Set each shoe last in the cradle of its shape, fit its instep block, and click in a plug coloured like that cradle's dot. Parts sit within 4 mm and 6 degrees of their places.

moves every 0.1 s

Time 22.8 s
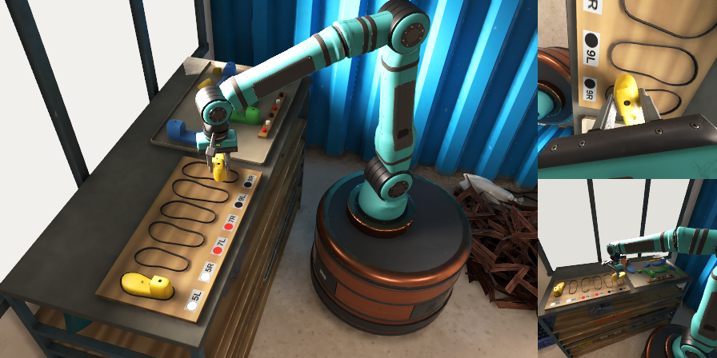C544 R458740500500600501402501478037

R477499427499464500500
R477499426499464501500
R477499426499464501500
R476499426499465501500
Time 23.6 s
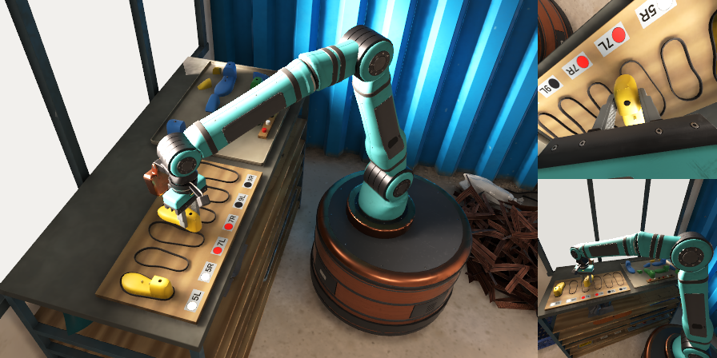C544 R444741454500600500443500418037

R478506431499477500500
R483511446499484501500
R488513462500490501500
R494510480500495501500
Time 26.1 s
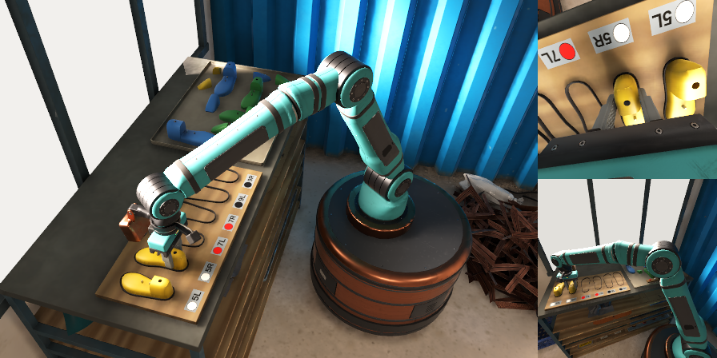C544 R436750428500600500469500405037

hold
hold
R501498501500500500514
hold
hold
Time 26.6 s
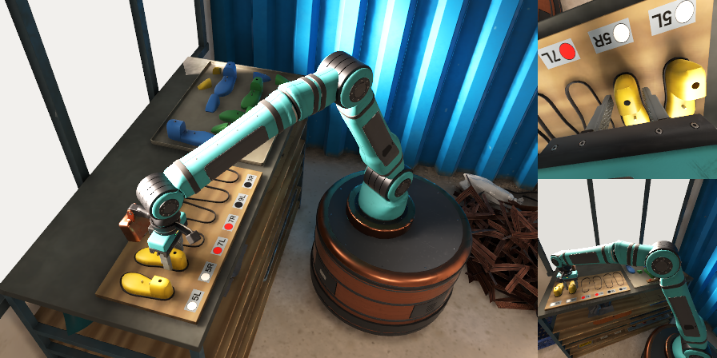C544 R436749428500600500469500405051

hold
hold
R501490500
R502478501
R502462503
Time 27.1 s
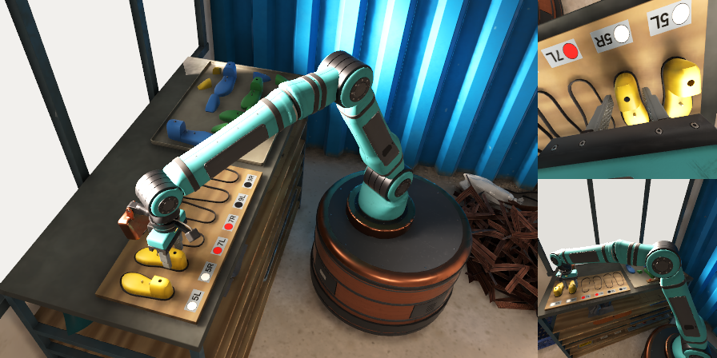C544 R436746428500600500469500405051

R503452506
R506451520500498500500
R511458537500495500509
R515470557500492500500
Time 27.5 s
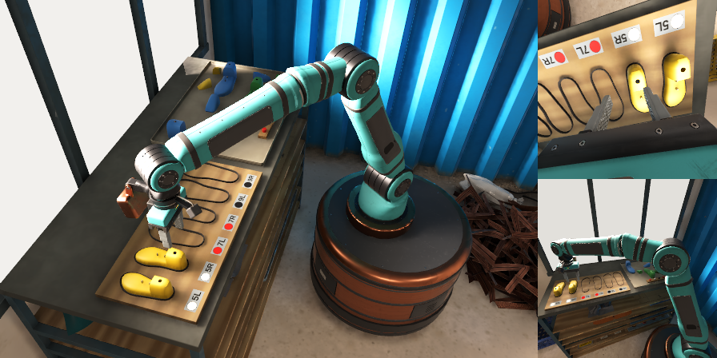C544 R438731436500600500472500404060

R519481570500489500500
R520492578500486500500
R521498581500484500500
R522501582500483500500
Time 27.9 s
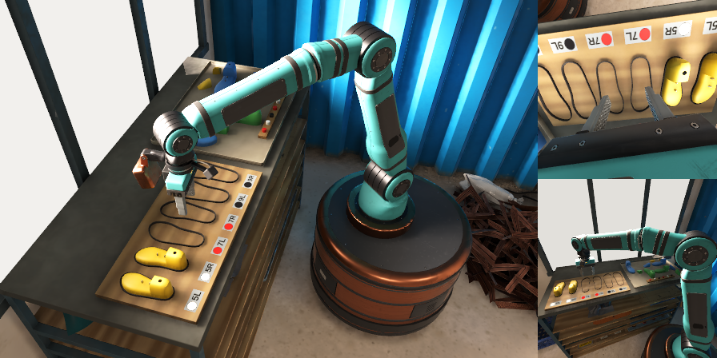C544 R444729461500600499487499401060

R522501582500482501500
R522501582501481501500
R522501582501480500500
R521501581501479500500
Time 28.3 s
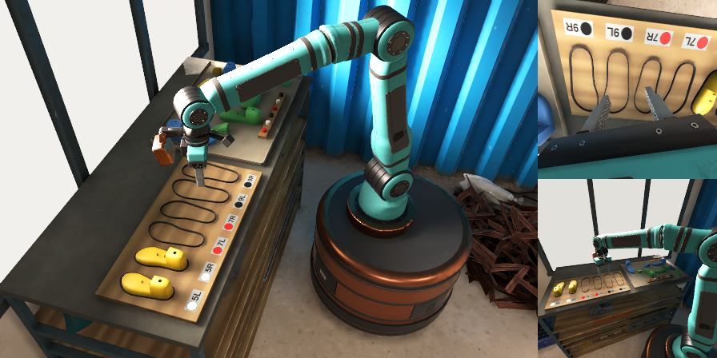C544 R450730488500600499509499400060

R521501581500478500500
R521501581500477500500
R521501581501477500500
R521501581501477500500
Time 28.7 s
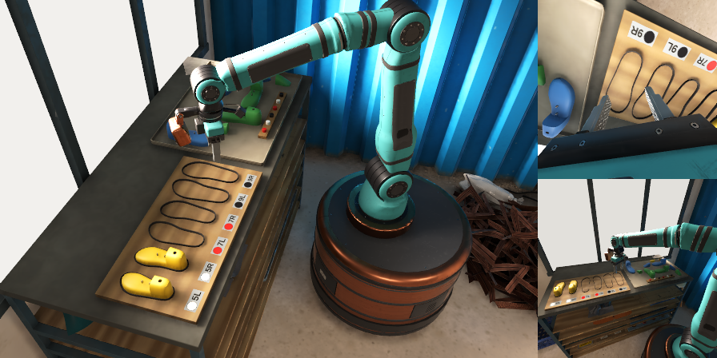C544 R455730512500600499532499405060

R521501581501477500500
R521501581501477500500
R522502581501476500500
R522502581501477500500
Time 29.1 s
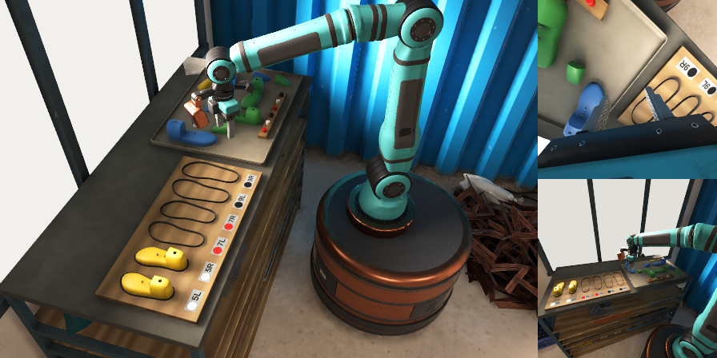C544 R462732542500600499559499419060

R521501582501477500500
R521501582501478500500
R520501582500478500500
R521502581500479500500
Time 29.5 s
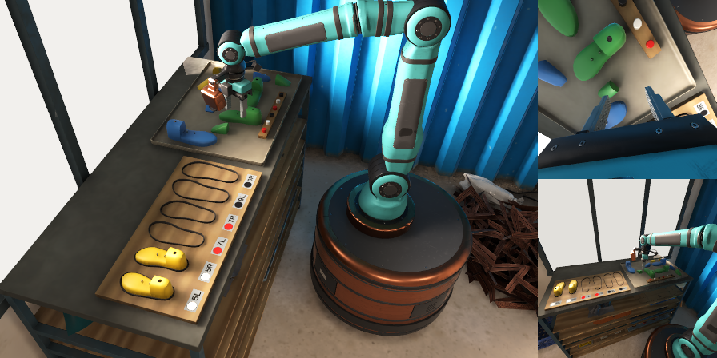C544 R469733569500600499577499437060

R521502582501479500500
R521501582501480500500
R521501582501481500500
R520502582501483500500
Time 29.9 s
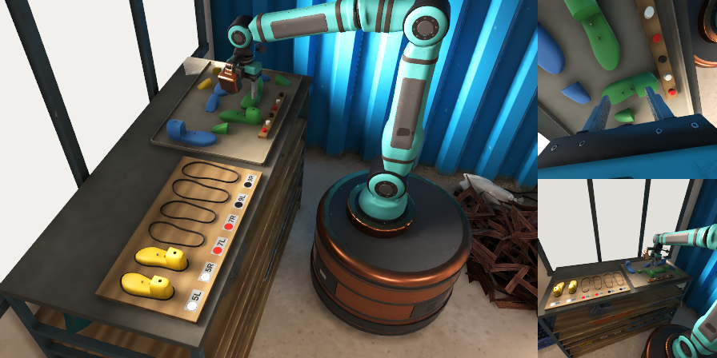C544 R474733592500600499589499454060

R520503582501484500500
R520505580501486500500
R519507575501488500500
R515511560501491500500
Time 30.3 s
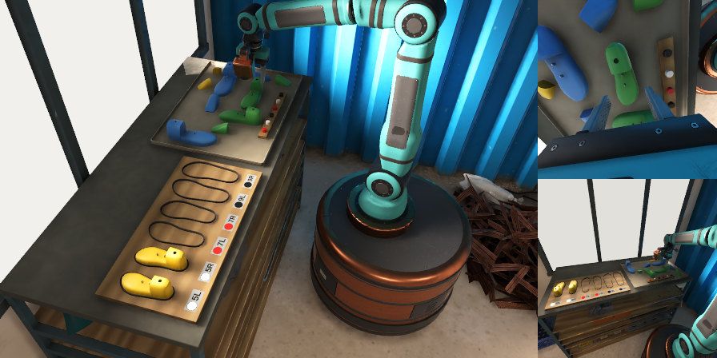C544 R481736622500600499596500471060

R511514543501494500500
R506512525
hold
hold
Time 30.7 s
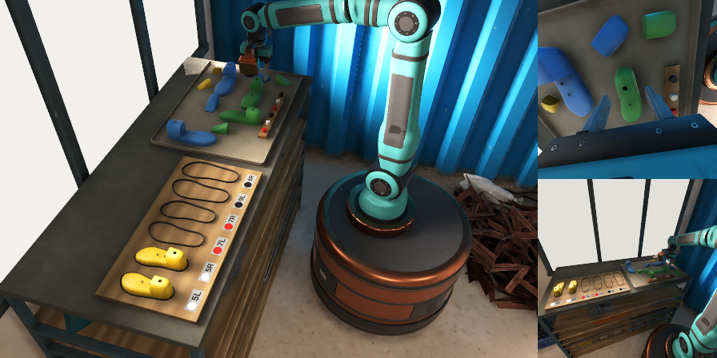C544 R483740631500600499597500475060

hold
R500499499
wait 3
R500499499
R500499498
hold
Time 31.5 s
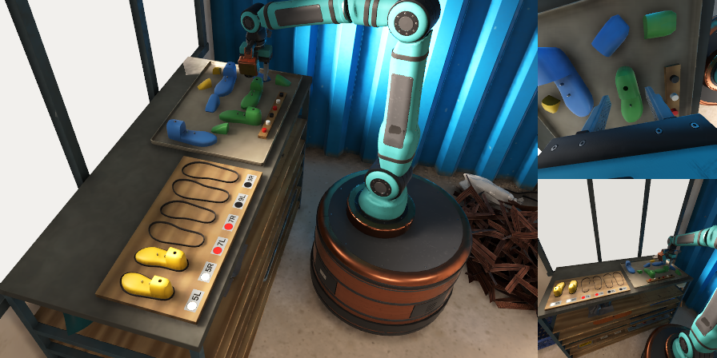C544 R482740630500600500597500475060

hold
hold
R501507500
R501516500
R501527500
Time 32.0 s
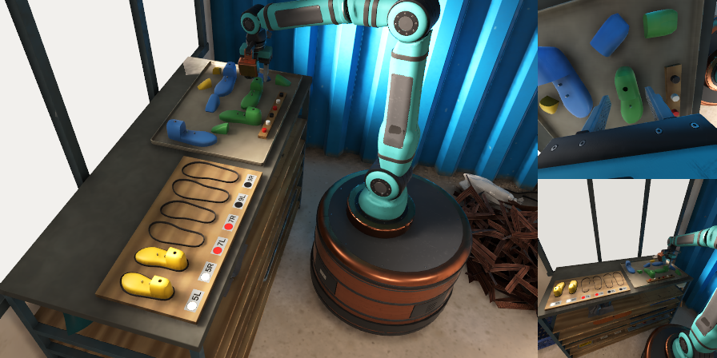C544 R483741630500600500597500475060

R500530499
R501527499
R500520499
R501511499
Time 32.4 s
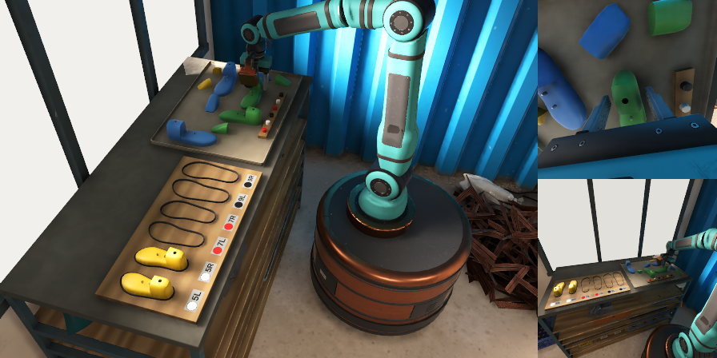C544 R483751630500600499597500475060

hold
hold
R501499500500500500468
hold
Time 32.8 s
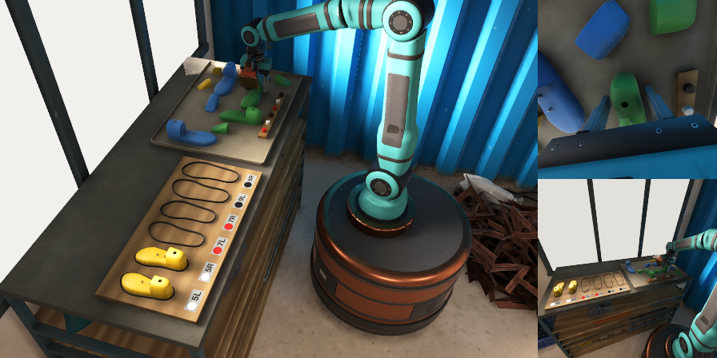C544 R483752630500600500597500475050

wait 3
R500499499
hold
hold
R501485499
R501471499
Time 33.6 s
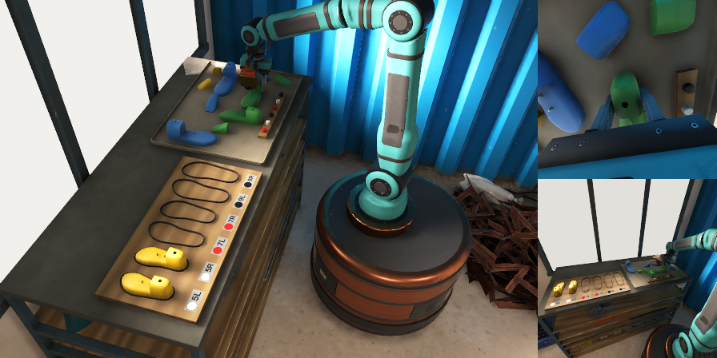C544 R482751630500600499597499475043

R500453498
R499444494
R495447479500503500500
R492456461500506500500
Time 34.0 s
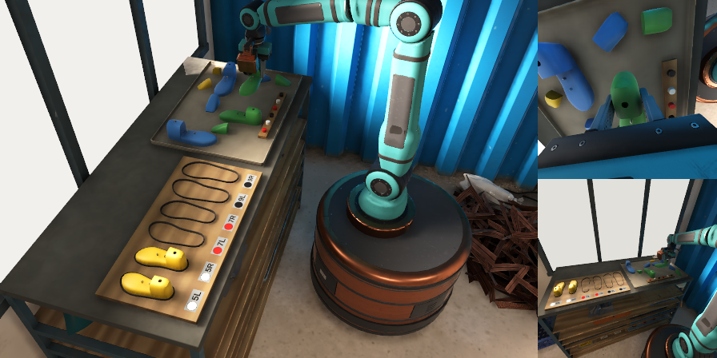C544 R482734627500600500596500473043

R487472441500510500500
R483484426500512500500
R481495418500515500500
R480502414500517501500
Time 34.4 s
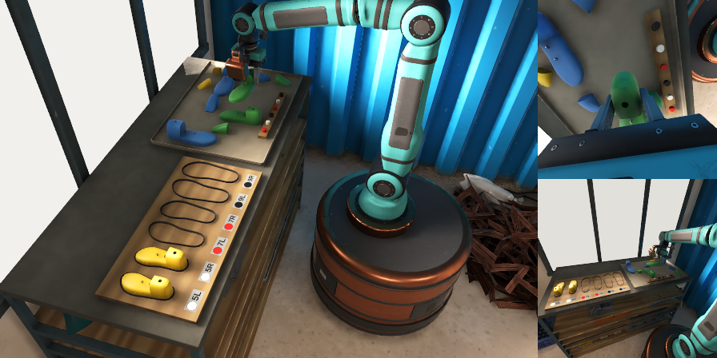C544 R476729603501600501592499460043

R480504414499520501500
R480505413499521501500
R480506414499523500500
R480506414499523500500
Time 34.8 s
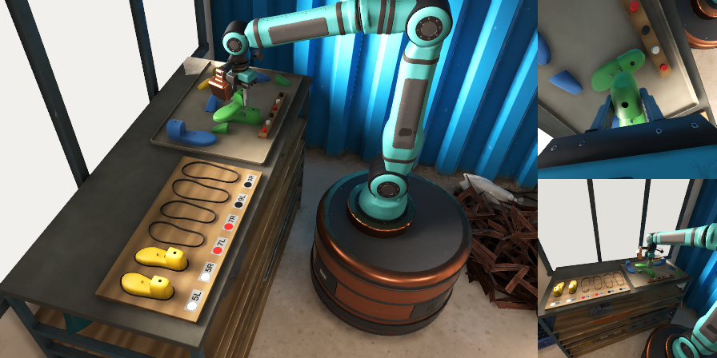C544 R470731575501600501579500439043

R481506414499524501500
R481505414499525501500
R481505414499525501500
R480505415499525501500
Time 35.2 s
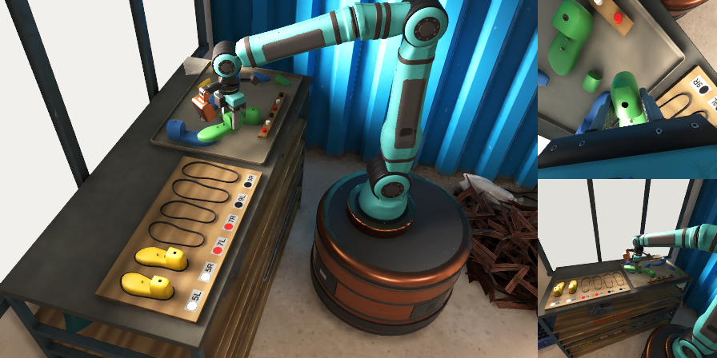C544 R464733547500600501559500419043

R480506415499525500500
R480505415499526501500
R480506415499526500500
R481505414499525501500
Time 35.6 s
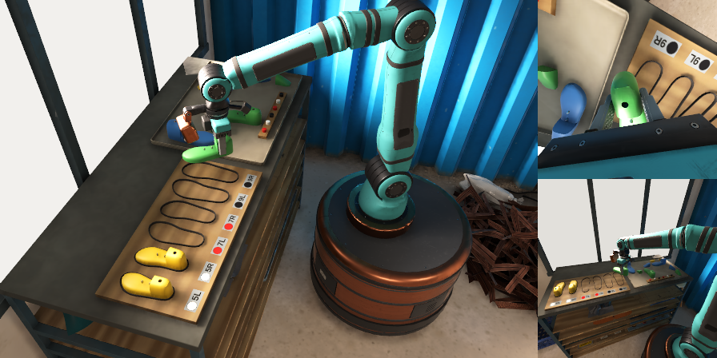C544 R458735519500600501533501406043

R481506414499524500500
R480505414499524501500
R480506415499523500500
R480506415499522501500
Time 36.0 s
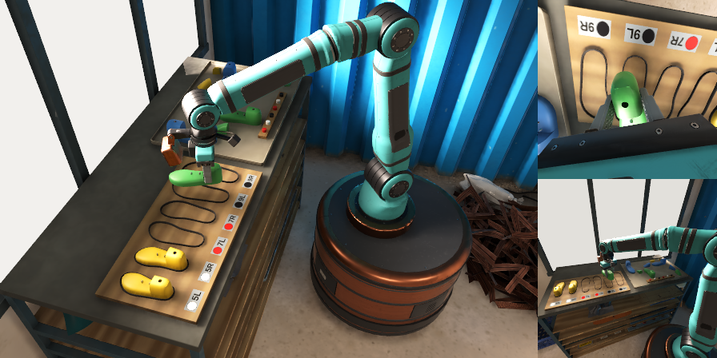C544 R452737490500600501507501400043

R480506414499520500500
R480506414499518501500
R481509417499516500500
R482512424499514500500
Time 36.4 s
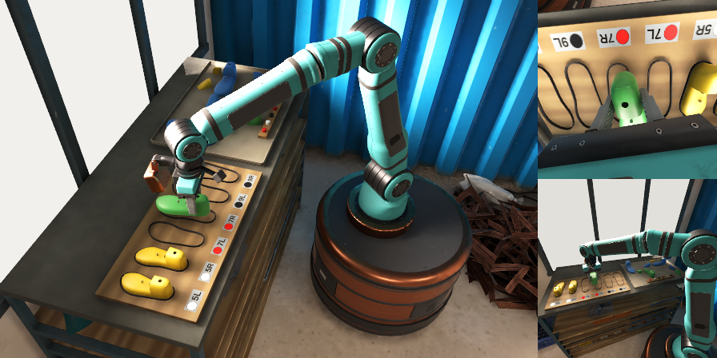C544 R446740462500600500486500401043

R486516440499510500500
R490517458500507501500
R496512477
R499506490
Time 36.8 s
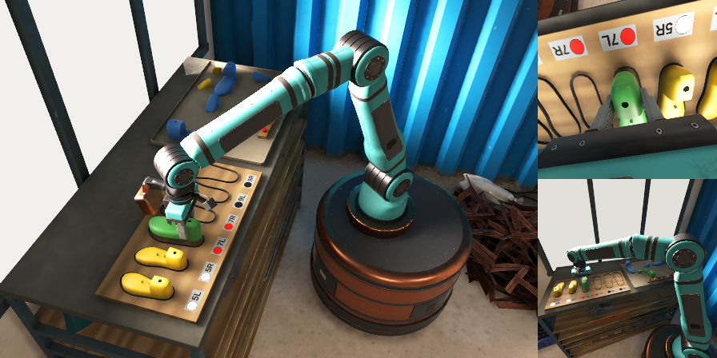C544 R443745448500600500478500402043

hold
hold
hold
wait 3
R501497502
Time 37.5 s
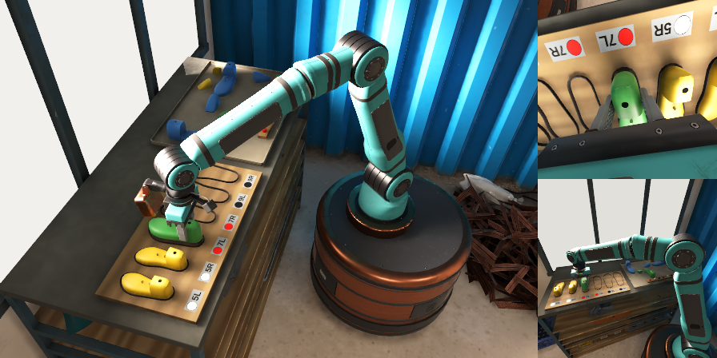C544 R442746448500600500478500402043

hold
hold
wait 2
R502501501
R502503501
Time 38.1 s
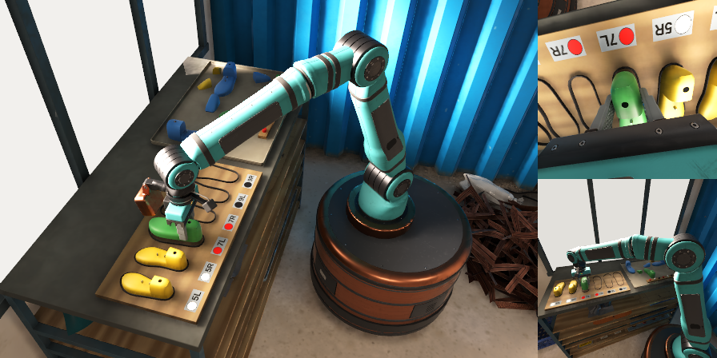C544 R442746448500600500478500402043

R502506501
R501507500
R501507500
R501506500
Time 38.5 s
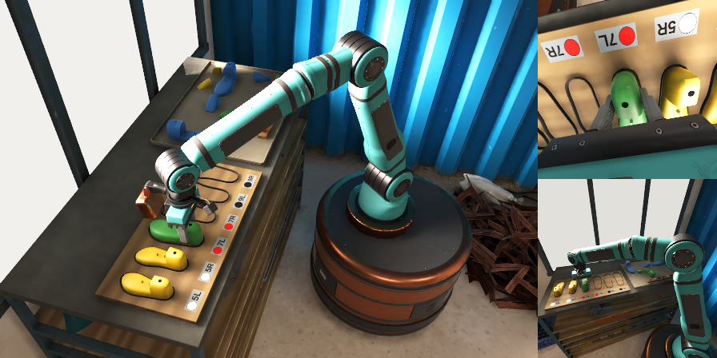C544 R443749448500600500478500402043

hold
R501501501
hold
hold
